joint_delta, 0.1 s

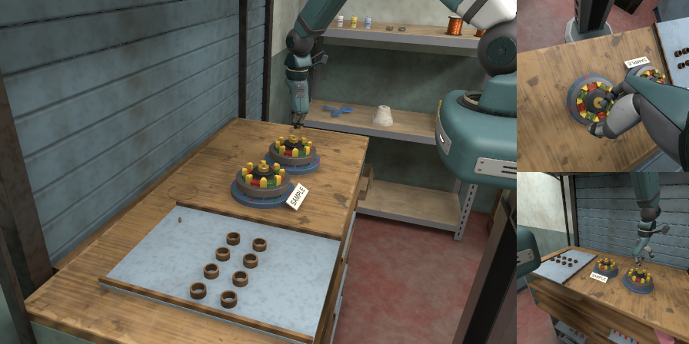R joints 33 50 92 37 -150, 510 -331 147, 28 -55 -79, -34 71 -62, 26, tips 15 18 124, 15 76 126, 6 44 74. Torso joints 784. Base. Camera 270 846 571, 25 -85 -46, -95 -30 3

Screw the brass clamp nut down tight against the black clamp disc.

R501503492514460500t500500500i500500500m500500500 B500500500
